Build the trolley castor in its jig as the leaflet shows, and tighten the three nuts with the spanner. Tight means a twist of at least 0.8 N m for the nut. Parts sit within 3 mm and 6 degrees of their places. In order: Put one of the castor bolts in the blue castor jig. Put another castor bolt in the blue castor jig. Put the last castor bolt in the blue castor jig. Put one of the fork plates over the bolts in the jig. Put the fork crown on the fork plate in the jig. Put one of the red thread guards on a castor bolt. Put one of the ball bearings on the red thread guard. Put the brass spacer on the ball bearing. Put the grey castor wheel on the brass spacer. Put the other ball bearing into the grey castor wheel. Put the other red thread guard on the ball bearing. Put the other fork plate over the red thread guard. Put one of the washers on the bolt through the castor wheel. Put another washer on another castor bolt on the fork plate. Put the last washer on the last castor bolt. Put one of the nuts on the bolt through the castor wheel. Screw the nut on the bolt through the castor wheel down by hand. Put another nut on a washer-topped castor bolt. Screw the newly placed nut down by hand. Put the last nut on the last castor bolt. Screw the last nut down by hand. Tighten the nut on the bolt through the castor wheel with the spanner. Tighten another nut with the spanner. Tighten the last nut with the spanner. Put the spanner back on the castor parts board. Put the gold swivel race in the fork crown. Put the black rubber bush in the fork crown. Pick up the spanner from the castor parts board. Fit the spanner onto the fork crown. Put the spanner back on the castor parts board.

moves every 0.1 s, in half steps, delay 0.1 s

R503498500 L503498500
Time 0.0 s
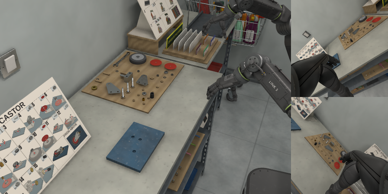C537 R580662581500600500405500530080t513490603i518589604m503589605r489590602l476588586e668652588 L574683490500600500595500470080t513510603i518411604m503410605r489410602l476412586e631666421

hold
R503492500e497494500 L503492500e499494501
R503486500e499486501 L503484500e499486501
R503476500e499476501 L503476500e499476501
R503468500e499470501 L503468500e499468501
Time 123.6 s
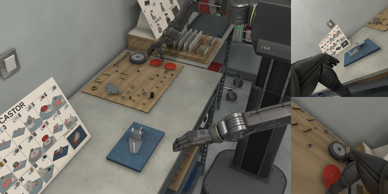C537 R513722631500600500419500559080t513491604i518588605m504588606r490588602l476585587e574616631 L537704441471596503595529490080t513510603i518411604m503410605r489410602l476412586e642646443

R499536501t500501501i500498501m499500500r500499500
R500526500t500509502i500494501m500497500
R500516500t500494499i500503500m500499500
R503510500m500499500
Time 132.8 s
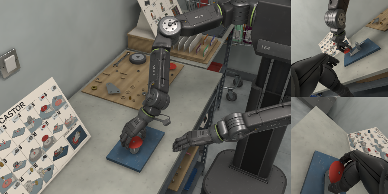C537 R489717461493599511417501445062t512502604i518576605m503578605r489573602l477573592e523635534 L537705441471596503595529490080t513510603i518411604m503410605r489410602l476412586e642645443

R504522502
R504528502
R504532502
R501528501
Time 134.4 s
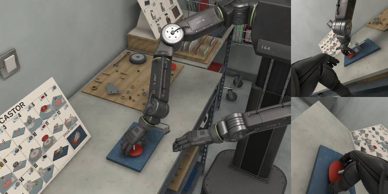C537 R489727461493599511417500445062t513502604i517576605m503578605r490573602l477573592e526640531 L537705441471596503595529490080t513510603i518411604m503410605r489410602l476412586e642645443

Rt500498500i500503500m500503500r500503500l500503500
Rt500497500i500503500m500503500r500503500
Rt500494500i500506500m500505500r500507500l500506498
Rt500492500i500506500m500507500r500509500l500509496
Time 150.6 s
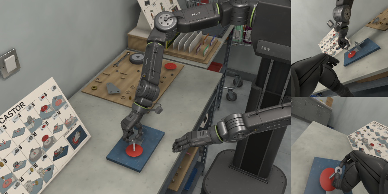C537 R487715463510598485417500445008t515524591i515553592m505537553r492536548l482535543e520634546 L537705441471596503595529489080t513510603i518411604m503410605r489410602l476412586e642646443

Rr500499502l501499502
hold
hold
hold
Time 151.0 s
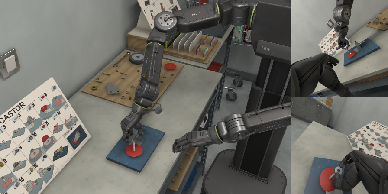C537 R487715463510598485417500445008t515524590i515553592m505537556r492535550l482534546e520634545 L537705441471596503595529490080t513510603i518411604m503410605r489410602l476412586e642646443

hold
R504498502
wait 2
R504500502507500493500
R506502500512500487500
R504502499515500481500
R504502499515500481500
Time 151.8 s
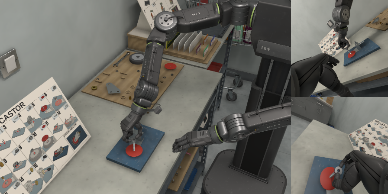C537 R487716463513598488417505445008t515524590i515553592m505537556r492535550l482534546e521634544 L537705441471596503595529490080t513510603i518411604m503410605r489410602l476412586e642646443

R504500499511500485500
hold
hold
hold
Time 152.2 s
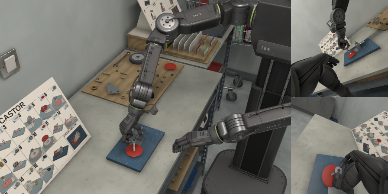C537 R488716463523597495418516445008t515524590i515553592m505537556r492535550l482534546e521634540 L537705441471596503595529490080t513510603i518411604m503410605r489410602l476412586e642646443

hold
hold
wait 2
R501498501503500495500
R501498501505500488500
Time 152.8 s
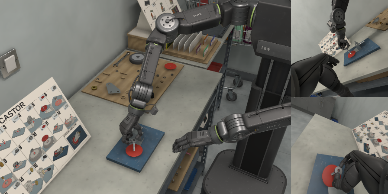C537 R488716463523597495418517445008t515524590i515553592m505537556r492535550l482534546e521634540 L537705441471596503595529490080t513510603i518411604m503410605r489410602l476412586e642646443

R503500500
R504502499e504504483
R504504499e504502486
R504504499
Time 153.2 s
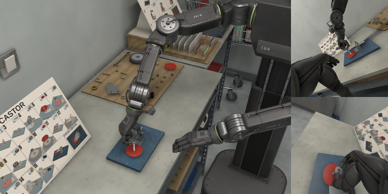C537 R488717463528596498419522446008t515524590i515553592m505537556r492535550l482534546e522635538 L537705441471596503595529490080t513510603i518411604m503410605r489410602l476412586e642646443

R506508500
R504512502
R504516502t500502499i501496498m500499501
R503522503
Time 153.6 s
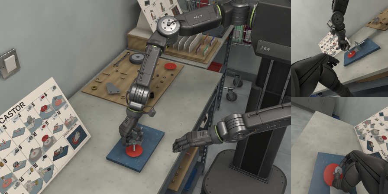C537 R488719462528596498419522446008t515524590i515553592m505537556r492535550l482534546e522635537 L537705441471596503595529490080t513510603i518411604m503410605r489410602l476412586e642646443

R504526502
R504530502
R503526500
R504524502
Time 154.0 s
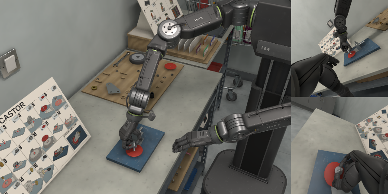C537 R488724462528596498419523446008t515524591i515553591m505536557r492535550l482534546e523638536 L537705441471596503595529490080t513510603i518411604m503410605r489410602l476412586e642646443

R503516500
R504512499
R504506499
hold
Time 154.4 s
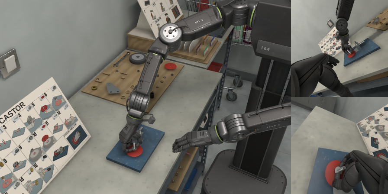C537 R488728462528596498419523446008t515524591i515553591m505536557r492535550l482534546e524641534 L537705441471596503595529490080t513510603i518411604m503410605r489410602l476412586e642646443

R504498502
hold
hold
Rt500502499i500498499
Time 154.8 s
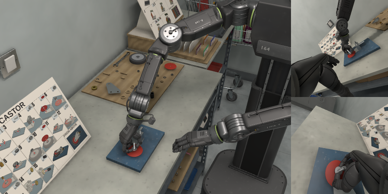C537 R488728462528596498419522446008t515524591i515553591m505536557r492535550l482534546e525642534 L537705441471596503595529490080t513510603i518411604m503410605r489410602l476412586e642646443

Rt500501500i500499500
Rt500499500i500501500
Rt500498500i500502500
Rt500497500i500502500
Rt500497500i500503500
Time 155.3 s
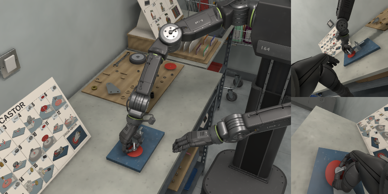C537 R488728462528596498419522446010t514523591i515554592m505536557r492535550l482534546e525642534 L537705441471596503595529490080t513510603i518411604m503410605r489410602l476412586e642646443

Rt499496500i499506500m500500501r500500501l500500501
Ri499505500m500500503r500500502
Rm500500504r500500503l500500501
Rm500500504l500500501
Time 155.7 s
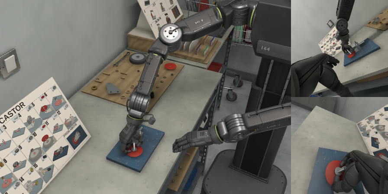C537 R488728462528596498419522446017t514518591i514559592m505536558r492535551l482534546e525642534 L537705441471596503595529490080t513510603i518411604m503410605r489410602l476412586e642646443

Rl500500501
Rt500501500r500500502l500500501
Rl500500501
Rl500500501
Rr500499501l500500501
hold
R504492502l501500501
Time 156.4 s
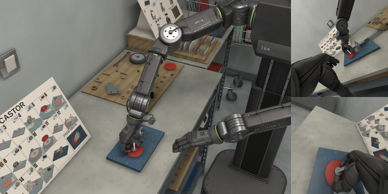C537 R488728462528596498419522446017t513519591i514560592m505536562r492534555l482533549e525642534 L537705441471596503595529490080t513510603i518411604m503410605r489410602l476412586e642646443

R504478502
R503458503
R503432503l500499501
R506420513500502500500e482446531
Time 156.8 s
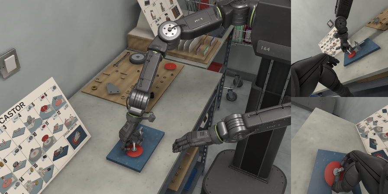C537 R488724462528596497419522446017t514519591i514560592m505536562r492533556l482533549e524640535 L537705441471596503595529490080t513510603i518411604m503410605r489410602l476412586e642646443

R510430547503512503500
R514454589505522509500
R517478621506530510500
R520494637505532512500
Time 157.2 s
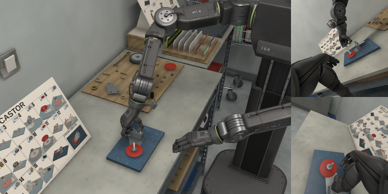C537 R488713472524597497414520453017t513519591i514560592m505536562r492533556l482532550e520630545 L537705441471596503595529490080t513510603i518411604m503410605r489410602l476412586e642646443

R522504646505532512500
R523506647508532512500
R522508649508532512500 L504498502
R522508649508532512500
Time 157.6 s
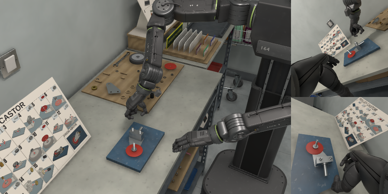C537 R491713497516599496405514472017t513519591i514560592m505536562r492533556l482532550e519627567 L537705441471596503595529489080t513510603i518411604m503410605r489410602l476412586e642646443

R522508649508534512500
R521508647508534512500
R521508644508532512500
R518510639506530510500
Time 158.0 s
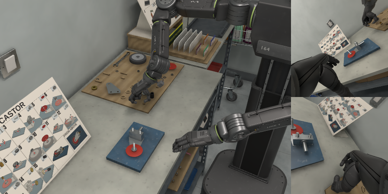C537 R494715523507600497401507492017t513519591i514560592m505536562r492533556l482532550e525628587 L537705441471596503595529490080t513510603i518411604m503410605r489410602l476412586e642647443

R515512623506528510500
R512518601505524509500
R510528569504516507500
R509534540
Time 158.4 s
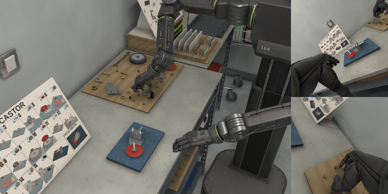C537 R496718543501600499400501508017t513519591i514560592m505536562r492533556l482532550e531627600 L537705441471596503595529490080t513510603i518411604m503410605r489410602l476412586e642647443

R505524517501504501500
hold
hold
R504498502
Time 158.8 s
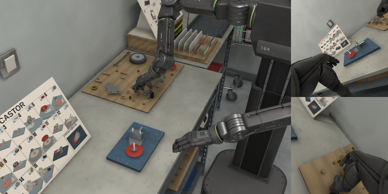C537 R496722547500600500401500511017t513519591i514560592m505536562r492533556l482532550e531627600 L537705441471596503595529490080t513510603i518411604m503410605r489410602l476412586e642647443

hold
hold
Rt501497504i500504506m500500506
Rt501488511i501514512m499504521
Rt502477513i502523512m499525538
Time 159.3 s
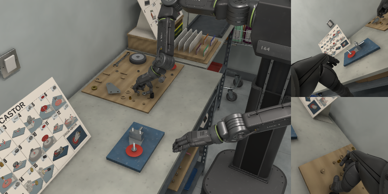C537 R496722547500600500401500511020t514517594i514563596m505536566r492533556l482532550e531627600 L537705441471596503595529490080t513510603i518411604m503410605r489410602l476412586e642647443

Rt501475507i504522505m500544534
Rt498484501i504510501m501543519
Rt497493499i504505499m501530504
Rt498497499m501514500
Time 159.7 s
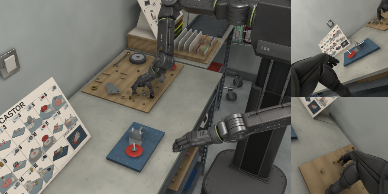C537 R496722547500600500401500511080t514491604i518588605m505580606r492533556l482532550e531627600 L537705441471596503595529490080t513510603i518411604m503410605r489410602l476412586e642647443

hold
R503498500500498500500t500505501i500499501m500498500
R493496501500482500500t500511501i500493501m500491500
R480492504500460500500t500516501i500488501m500488500
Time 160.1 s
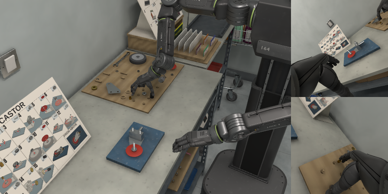C537 R496722547500600500400500510080t513493604i520588605m505587605r492533556l482532550e531627600 L537705441471596503595529490080t513510603i518411604m503410605r489410602l476412586e642647443

R470488508500440500500t500513500i500487500m500488500
R465486509500430500500t500512500i500489500m500488500
R463486509499424501500t500513500i500489500m500488500
R463486506499422501500t500513500i500488500m500488500
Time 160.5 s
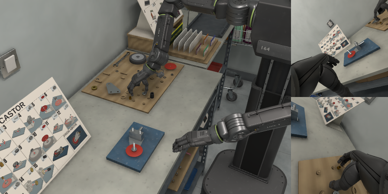C537 R490720548501600500403501475049t513510604i520572605m505571605r492533556l482532550e535625604 L537705441471596503595529490080t513510603i518411604m503410605r489410602l476412586e642647443

R467488505499432501500t500505500i500488500m500489500
R474492504499446501500t500503500i500495500m500495500
R480494504499458501500t500501500i500498500
R484496506500464500500t500507499i500497499m500497499r500500499l500500499
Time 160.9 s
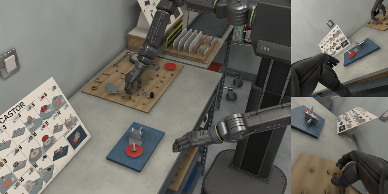C537 R485719548501600500421501439029t513518605i520560605m505560605r492533556l482532550e535622605 L537705441471596503595529490080t513510603i518411604m503410605r489410602l476412586e642647443

R484496506500470503500t499500500i500498500m500498500r500501500l500501500
R486498505500476503500t500503499i500498499m500498499
R491504502500480503500t501511497i500494499m500494498r500500498l500500499e472480456 Le497500503
R496510501500484500500t500500501i500499500m500500501r500499500l501500500e472484453 Le497500503
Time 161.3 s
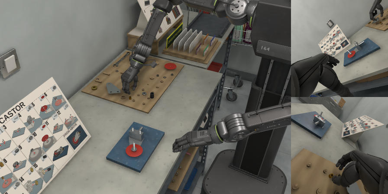C537 R481719549500600500433500426022t513522604i520557605m505557605r492534555l482533550e532619601 L537705441471596503595529490080t513510603i518411604m503410605r489410602l476412586e642647443

R497514500500486500500t500496501i500501501m500502501r500500501e477496462
R500512500500486500500r500500501l500500501e482504471
R501508501500490500500e490504482
Re494500487
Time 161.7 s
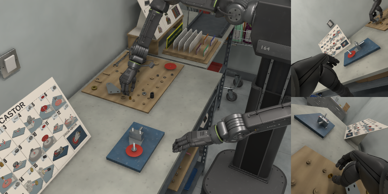C537 R480721549500600500440500420023t513521604i520557605m505558605r492534556l482533550e528617594 L537705441471596503595529490080t513510603i518411604m503410605r489410602l476412586e642646443

hold
hold
R506496500
hold
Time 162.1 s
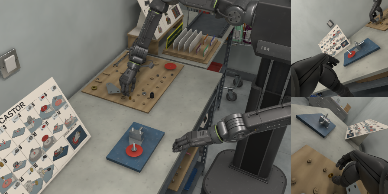C537 R480721549500600500441500419024t513521604i520557605m505558605r492534555l482533550e527617592 L537705441471596503595529490080t513510603i518411604m503410605r489410602l476412586e642646443

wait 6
R506498500
hold
hold
R507508502
R508518503
R508528503
